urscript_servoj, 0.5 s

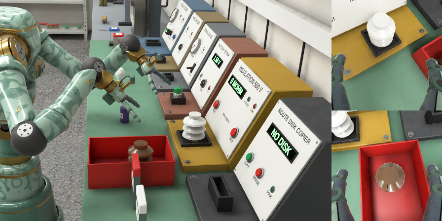R joints 27 57 -12 136 41 -92 135, 400 -245 191, 69 -5 -72, -7 -100 0, 83, tips 0 -49 96, 0 49 97. L joints 51 -3 -31 97 21 -91 99, 497 -60 194, 59 -40 -70, -55 -83 1, 83, tips 0 50 96, 0 -50 97. Torso joints 379. Camera 297 -1381 700, 15 90 -40, 99 -14 4
servoj([0.4750, 0.9901, -0.2102, 2.3667, 0.7217, -1.6064, 2.3643]) # right
rq_move(0) # right
set_thumb([0.000, -0.049, 0.096]) # right
set_index([0.000, 0.049, 0.097]) # right
servoj([0.8822, -0.0569, -0.5347, 1.6854, 0.3591, -1.5864, 1.7252]) # left
rq_move(0) # left
set_thumb([0.000, 0.050, 0.096]) # left
set_index([0.000, -0.050, 0.097]) # left
set_torso([0.379])

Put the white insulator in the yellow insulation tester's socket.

set_thumb([0.000, -0.050, 0.096]) # right
set_index([0.000, 0.050, 0.097]) # right
servoj([0.8735, -0.0447, -0.5275, 1.7496, 0.3793, -1.6492, 1.7257]) # left
